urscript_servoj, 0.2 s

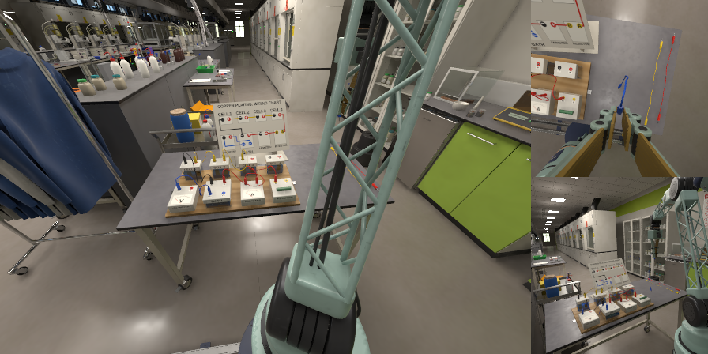R joints 73 18 90 0 72 -28, 234 -677 395, -1 0 -100, -71 -70 0, 12. Torso joints 25. Base. Camera 31 141 645, 46 -62 -63, -80 -60 0
servoj([1.2750, 0.3202, 1.5648, -0.0062, 1.2601, -0.4814])
rq_move(237)
set_torso([0.025])
set_base([0.000, 0.000, 0.0000])

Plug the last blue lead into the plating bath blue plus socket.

servoj([1.2751, 0.3153, 1.5476, -0.0060, 1.2816, -0.4815])
rq_move(255)
set_base([0.000, 0.000, -0.0001])
